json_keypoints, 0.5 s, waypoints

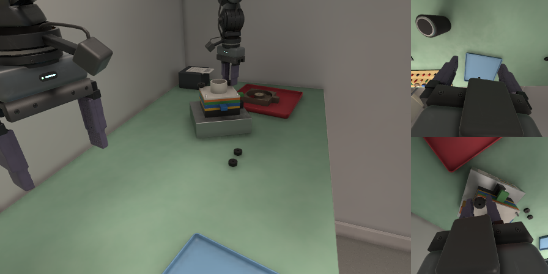R 381 -321 150, 0 0 -100, -96 27 0, 32. L 251 390 269, 0 0 -100, 0 -100 0, 94. Base. Camera -56 527 453, 47 -73 -50, -84 -54 -2
{"right": {"points": [380.5, -320.9, 270.4, 405.9, -327.9, 150.5, 356.2, -313.9, 150.3]}, "left": {"points": [251.4, 389.7, 388.9, 251.5, 332.8, 268.9, 251.5, 446.8, 269.0]}, "base": [0.0, 0.0, 0.000]}

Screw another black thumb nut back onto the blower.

{"right": {"points": [380.0, -321.2, 270.2, 397.8, -326.0, 150.3, 363.3, -316.2, 150.1]}, "left": {"points": [251.3, 389.7, 388.8, 251.3, 332.8, 268.7, 251.3, 446.8, 268.8]}, "base": [0.0, -0.1, 0.000]}
